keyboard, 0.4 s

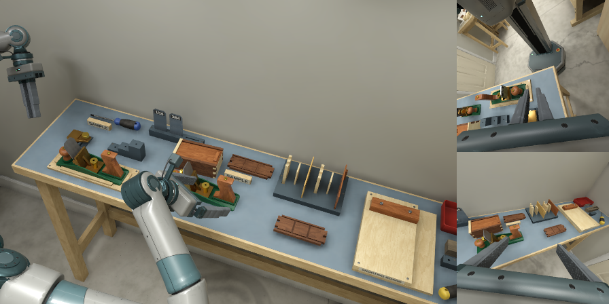R -15 960 760, 56 67 49, 67 -1 -74, 128. L -620 1053 1168, 17 78 -60, -85 42 31, 18. Base. Camera 1200, 3 72 69, 100 -4 0

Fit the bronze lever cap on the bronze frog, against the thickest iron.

R> d5 f2 s2 L> d4 r1 s2 B 0 2 0.0
